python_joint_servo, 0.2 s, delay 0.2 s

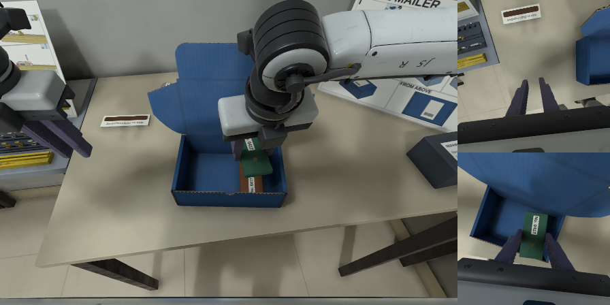R joints 96 25 -91 118 -100 88 82, 411 -49 935, 26 3 -96, 19 -98 2, 55. L joints 87 68 -74 125 -90 97 58, 394 285 963, 13 1 -99, 4 -100 0, 26. Torso joints 337. Base. Head 0 54. Camera 143 0 1297, 59 0 -81, 0 -100 0
right.servo_j([1.675, 0.445, -1.597, 2.063, -1.745, 1.527, 1.433])
right.gripper.move(0.055)
left.servo_j([1.511, 1.184, -1.294, 2.179, -1.576, 1.698, 1.019])
left.gripper.move(0.026)
torso.move(0.337)
base.move(0.000, 0.000, 0.000)
head.move(-0.001, 0.941)

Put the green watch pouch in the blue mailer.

right.servo_j([1.594, 0.198, -1.672, 1.910, -1.894, 1.520, 1.733])
right.gripper.move(0.045)
left.servo_j([1.512, 1.184, -1.293, 2.179, -1.575, 1.697, 1.019])
